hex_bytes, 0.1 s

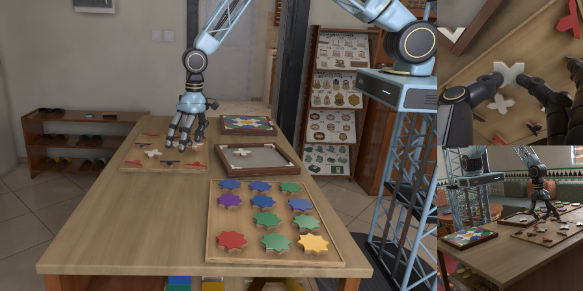R -76 399 1150, 0 100 0, -60 0 -80, 18, tips 0 -22 175, 30 95 176, 0 19 178, -30 98 176. Base. Camera 466, 1 34 94, 100 -4 0

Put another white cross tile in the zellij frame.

8D27CB7BA7FD7FC7E4F9F800800800800800800800800800800800800800800800
